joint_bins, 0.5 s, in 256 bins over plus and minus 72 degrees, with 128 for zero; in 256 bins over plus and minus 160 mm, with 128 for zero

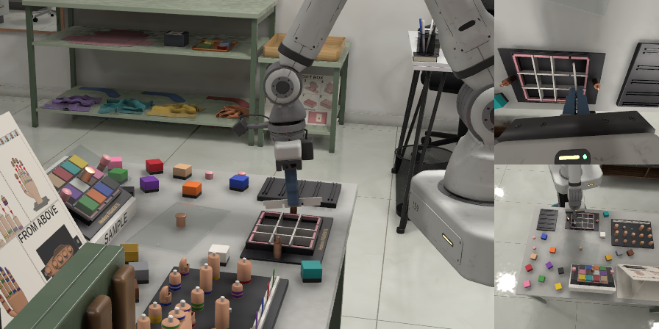R joints 12 23 132 1 32 1, 405 -73 49, -12 3 -99, -23 -97 0, 2. Torso joints 481. Camera 744 1344 606, -16 -93 -32, -99 16 3

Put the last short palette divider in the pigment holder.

126 131 126 129 127 138 0 128
